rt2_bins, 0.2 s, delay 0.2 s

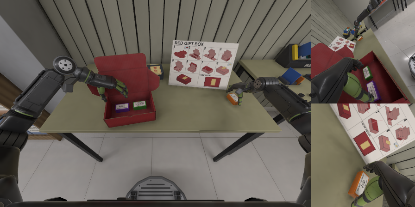R 610 -505 812, 4 -20 -98, 98 19 0, 96, tips 15 -12 123, 21 106 124, 4 106 125, -13 107 122, -27 102 104. L 486 198 935, 4 -13 -99, -21 97 -14, 89, tips 15 5 124, 21 -99 125, 4 -99 125, -13 -99 121, -27 -97 106. Base. Head 0 49. Camera 101 -1 1332, 66 0 -75, 0 -100 0

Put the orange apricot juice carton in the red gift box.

0 128 127 128 128 128 128 0 128 128 128 128 128 128 128 128 128 128 128 128 128 128 128 128 128 128 128 128 128 18 128 128 128 128 128 128 128 128 128 128 128 128 128 128 128 128 128 128 128 128
